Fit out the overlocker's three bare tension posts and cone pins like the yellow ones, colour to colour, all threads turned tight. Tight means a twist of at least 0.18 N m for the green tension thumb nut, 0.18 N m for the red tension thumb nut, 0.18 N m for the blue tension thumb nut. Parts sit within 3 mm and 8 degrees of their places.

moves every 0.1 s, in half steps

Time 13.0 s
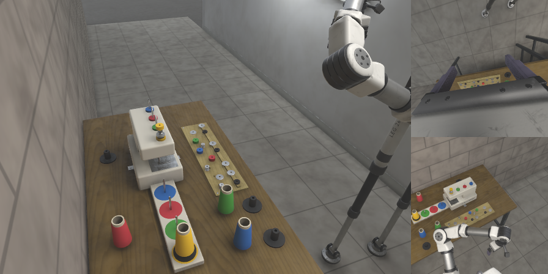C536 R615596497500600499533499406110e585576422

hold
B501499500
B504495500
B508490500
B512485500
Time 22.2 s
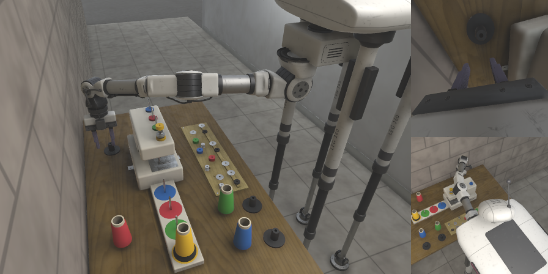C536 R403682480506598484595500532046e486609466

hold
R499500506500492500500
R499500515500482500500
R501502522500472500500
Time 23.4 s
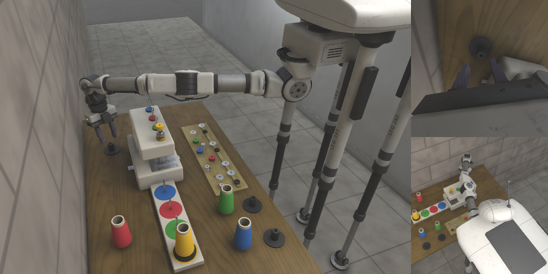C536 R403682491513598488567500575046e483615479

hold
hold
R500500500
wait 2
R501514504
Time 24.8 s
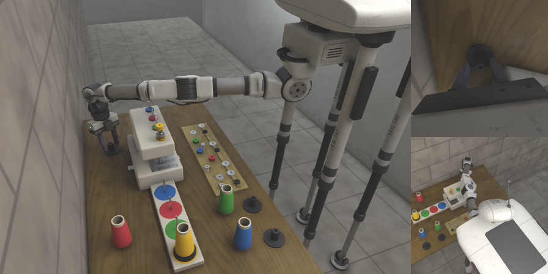C536 R403691492513598488566500575046e483621482

R500500500500500500460
R500500500500500500460
R500500500500500500460
hold
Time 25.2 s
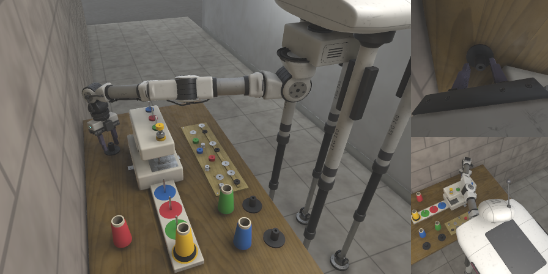C536 R403692493513598488566500575037e483621483

R500500500500500500463
hold
hold
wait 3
R502476498
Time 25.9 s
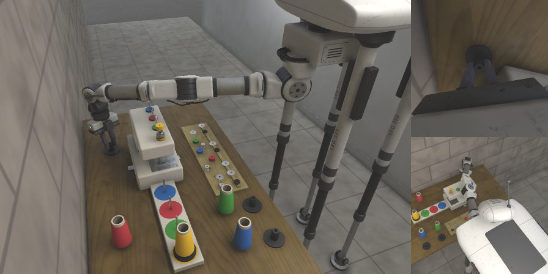C536 R403692493513598488566500575022e483621483

R503450497500498500500
R509420492500490500500
R516404486500482500500
R522400477500472500500
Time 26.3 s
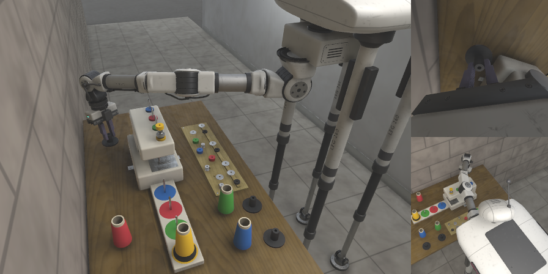C536 R405676491513598489560501580022e484610475

R529406471502466498500
R531418471502464498500
R532426469500464500500
R532432469500462500500e527442453
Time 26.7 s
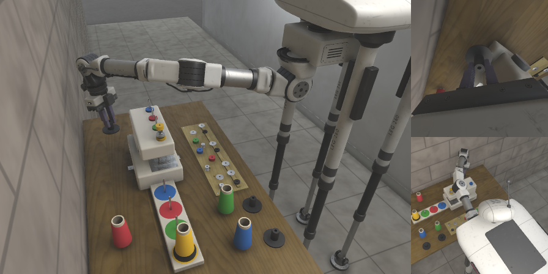C536 R411658484516598493538500593022e488597462

R530434469500462500500e526448460
R530438469502462498500
R530446469502462498500
R530458469500462500500
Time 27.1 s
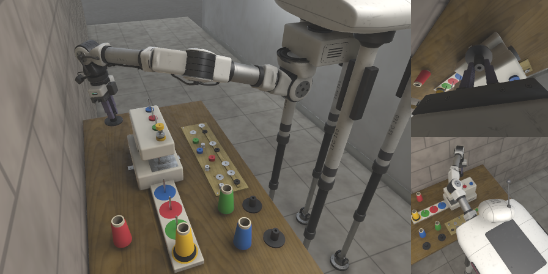C536 R418645478518598498509500600022e494587453

R530470469500462500500
R530478469500462500500
R530482469500462500500
R530486469500464500500e532488456
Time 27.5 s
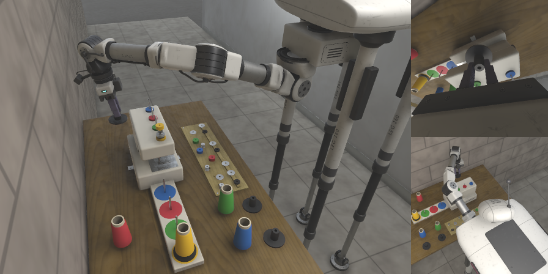C536 R424640472517599502484500599022e501581444

R530486469502464500500e531496454
R530486469502462498500e531504453
R530484469500462498500e531504454
R530486469500462500500e533508452
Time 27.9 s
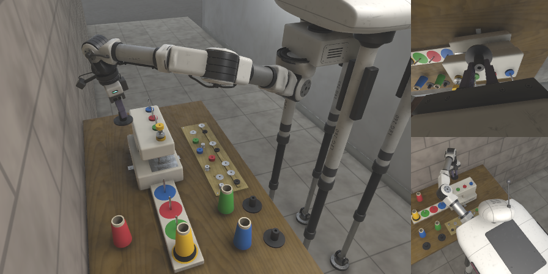C536 R431636464516598508454500589022e508581434

R528484467500462500500e536502458
R528484467502462500500e537498461
R528484469500462500500e537504461
R530486469500462500500e537502463
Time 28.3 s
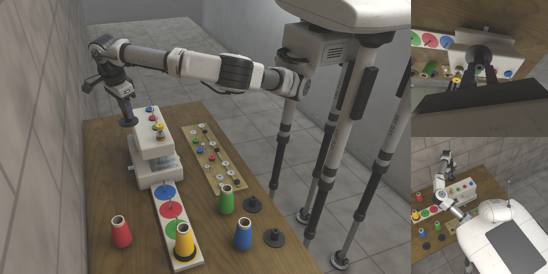C536 R437633457512599512431500572022e516582425

R530486467500464500500e540494469
R528486467502464500500e538504467
R528488469502462498500e538508467
R530492469500462498500e541500471
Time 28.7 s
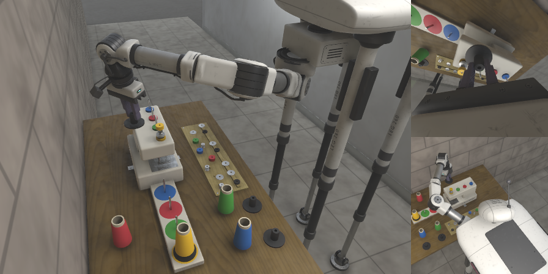C536 R444630451509598515413500550022e525582418

R530494469500462500500e541502471
R530496467500462500500e540514469
R528500467500464500500e541508473
R528500467500464500500e544496478
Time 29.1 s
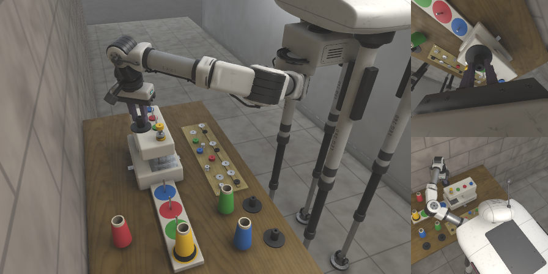C536 R450629444504598517403500524022e534583411

R528500467500462500500e542504477
R530508467502462500500e541520473
R528518467502464500500e542520475
R528534467500464498500e544514478
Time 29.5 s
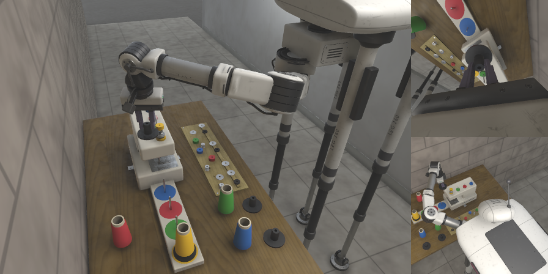C536 R456631436499598518400500496022e544586406

R528548469500464498500
R526566470500466500500
R521578473500472500500
R513592483500482500500
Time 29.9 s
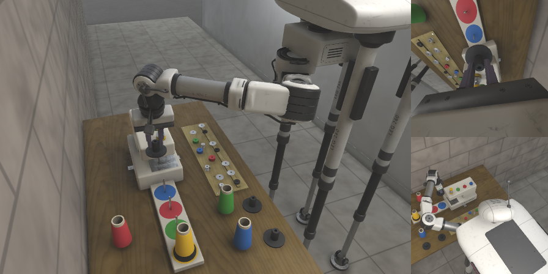C536 R462645430495598517404500471022e552590402

R505602495
R500598500
R500586500
R500562500
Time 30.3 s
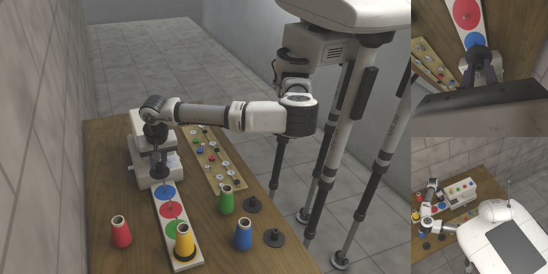C536 R462665430495598517405501468022e552598399

R500538500
R500516500
hold
hold
R500500500
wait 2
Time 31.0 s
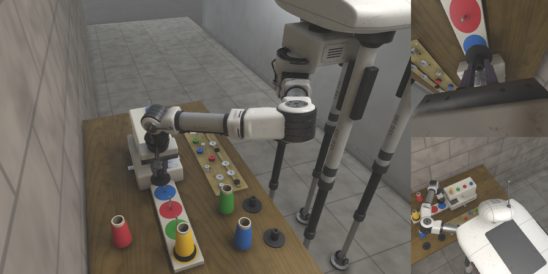C536 R462671430495598517405500468022e552601399

hold
R502500500
R507500503
R511500504
R511500506
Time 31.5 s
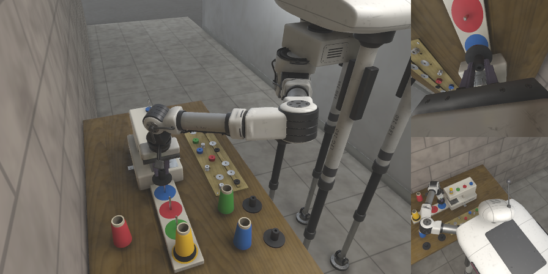C536 R464671430495598517405500468022e553601399

R509500504
R505502503
R500506502
R500508500
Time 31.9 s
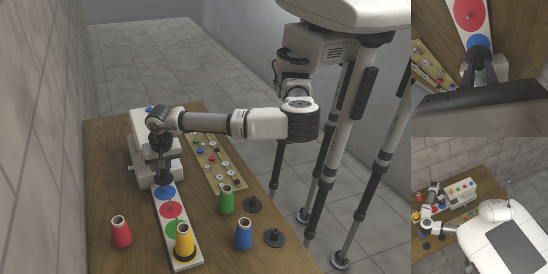C536 R465671431495598517405500468022e554601398

R500508500
R500508500
R500506500
hold
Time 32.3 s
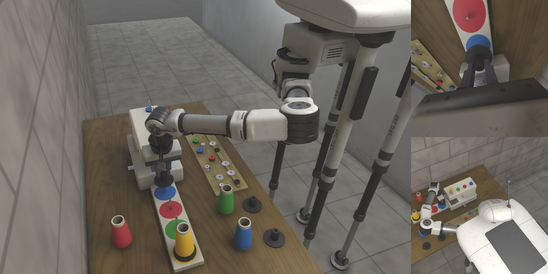C536 R465673431495598517405500468022e554601398

hold
R500516500
R500532500
R500542500
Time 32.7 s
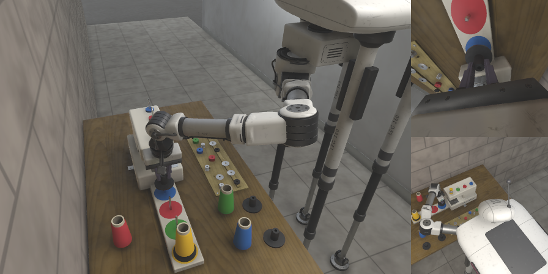C536 R465677431495598517405500468022e554603398

R500544500e499530496
R500542500
R500536500
R500524500
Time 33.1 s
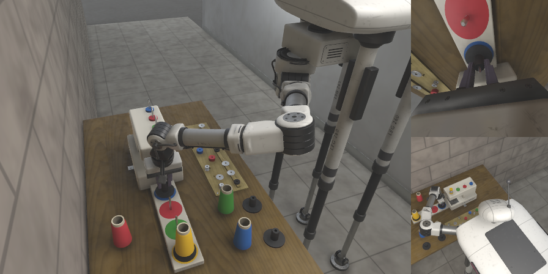C536 R465686431495598517405500469022e553608398

R500514500
hold
hold
R500502498500498500514
hold
